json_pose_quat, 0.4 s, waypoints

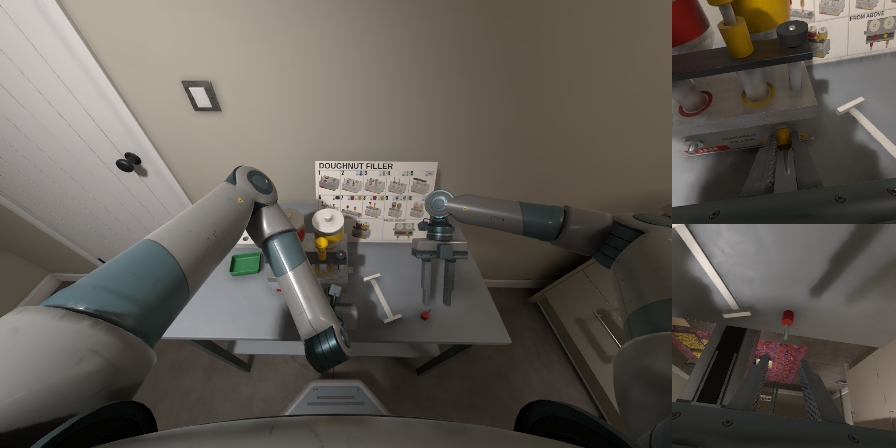R 375 -272 112, -70 1 -71, -2 -100 0, 45. L 422 13 54, 71 0 -70, -2 -100 -1, 21. Base. Head 0 49. Camera 134 -2 703, 66 0 -75, 0 -100 0
{"right": {"position": [0.375, -0.272, 0.112], "rotation": [0.004, -0.925, 0.008, 0.380], "gripper": 0.045}, "left": {"position": [0.422, 0.013, 0.054], "rotation": [0.002, -0.923, 0.009, -0.386], "gripper": 0.021}, "base": [0.000, 0.000, 0.000], "head": [-0.001, 0.850]}

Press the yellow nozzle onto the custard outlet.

{"left": {"position": [0.422, 0.012, 0.053], "rotation": [-0.002, -0.923, 0.007, -0.385], "gripper": 0.036}, "head": [-0.003, 0.849]}
